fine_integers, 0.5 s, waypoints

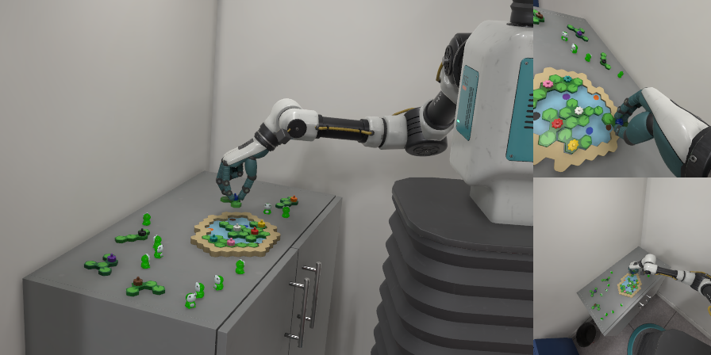R 453 -443 71, 3 3 -100, 99 10 4, 8, tips 14 34 124, 24 56 125, 6 59 124, -10 42 56, -22 42 51. Base. Camera 390 1076 607, 0 -95 -31, -100 -2 7
45335,-44263,7148,21095,23231,706,847,1434,3405,12361,2376,5587,12525,574,5917,12444,-969,4204,5608,-2169,4153,5097,0,0,0

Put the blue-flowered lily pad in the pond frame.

42853,-41386,5555,13973,28246,733,0,1655,4369,12074,2234,4985,12314,568,5445,12251,-978,4222,5588,-2133,4155,5091,-4,-5,2
